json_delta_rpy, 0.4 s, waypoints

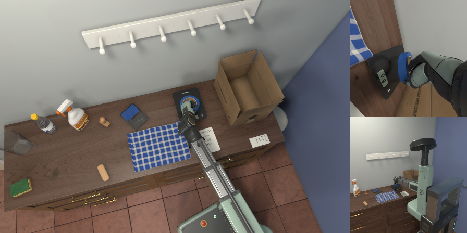R 789 -151 925, 2 -65 -76, 100 3 0, 10, tips 15 36 124, 25 60 125, 4 62 126, -13 55 121. Camera 339 214 2218, 33 -18 -93, -48 -88 0

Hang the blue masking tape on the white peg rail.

{"arm": {"position": {"x": 9.9, "y": 42.2, "z": 117.3}, "rotation": {"roll": 4.9, "pitch": -21.8, "yaw": -10.4}, "grip": 0.00, "thumb": {"thumb_x": 7.0, "thumb_y": 34.0, "thumb_z": -17.0}, "index": {"index_x": -4.8, "index_y": -20.4, "index_z": -9.6}, "middle": {"middle_x": 0.1, "middle_y": -14.8, "middle_z": -6.9}, "ring": {"ring_x": 0.0, "ring_y": 0.8, "ring_z": 0.0}}}
